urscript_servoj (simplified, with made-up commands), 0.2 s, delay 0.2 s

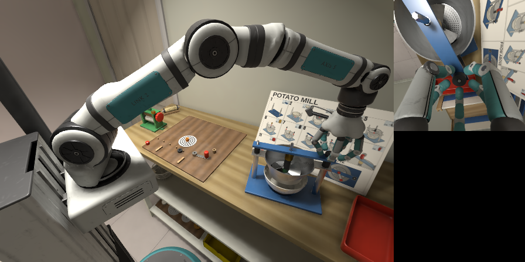R joints 28 56 55 0 69 23, 684 -333 1223, 0 0 -100, 63 -78 0, 40, tips 0 -28 147, 26 -8 146, 16 22 147, -16 23 147, -26 -9 147. Torso joints 956. Base. Camera 96 -456 1650, 44 70 -56, 81 -58 -10
servoj([0.4925, 0.9776, 0.9670, 0.0025, 1.1975, 0.3962])
rq_move(191)
set_thumb([0.000, -0.028, 0.147])
set_index([0.026, -0.008, 0.146])
set_middle([0.016, 0.022, 0.147])
set_ring([-0.016, 0.023, 0.147])
set_little([-0.026, -0.009, 0.147])
set_torso([0.956])
set_base([0.000, 0.000, 0.0000])

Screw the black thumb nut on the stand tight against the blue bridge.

servoj([0.4923, 0.9800, 0.9635, -0.0003, 1.2011, -0.4047])
rq_move(198)
set_thumb([0.000, -0.025, 0.147])
set_index([0.024, -0.008, 0.146])
set_middle([0.014, 0.019, 0.147])
set_ring([-0.014, 0.020, 0.147])
set_little([-0.023, -0.007, 0.147])
